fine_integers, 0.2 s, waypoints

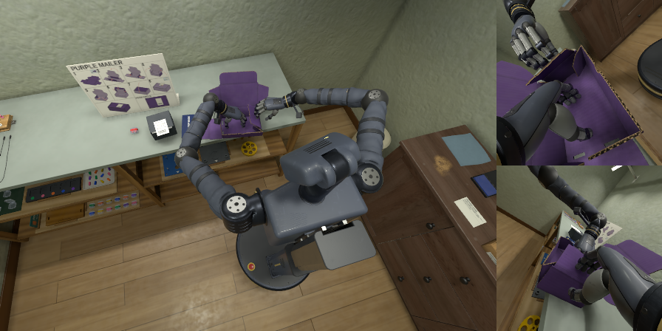R 568 -29 884, 9 45 -89, 18 87 46, 42, tips 15 17 124, 21 73 125, 4 76 125, -12 77 121, -27 79 109. L 598 108 817, 1 0 -100, 14 99 0, 67, tips 15 -5 125, 21 -89 125, 4 -85 125, -12 -87 122, -27 -89 109. Base. Camera -113 254 1810, 42 -14 -90, -27 -96 2
56813,-2932,88404,2997,29905,7315,4227,1461,1696,12412,2149,7269,12490,384,7577,12507,-1239,7707,12146,-2737,7856,10909,59843,10843,81700,2136,31221,-53,6673,1478,-516,12452,2090,-8897,12539,368,-8481,12502,-1233,-8668,12191,-2735,-8855,10896,0,0,0

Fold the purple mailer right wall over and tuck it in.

57555,-1323,87091,3040,29936,7323,4491,1466,1705,12412,2089,7608,12557,343,7811,12589,-1242,7708,12142,-2735,7938,10921,59908,11109,80218,2136,31335,277,5625,1578,-1816,12352,2090,-8297,12539,367,-8281,12502,-1237,-8647,12190,-2736,-8837,10901,0,0,5
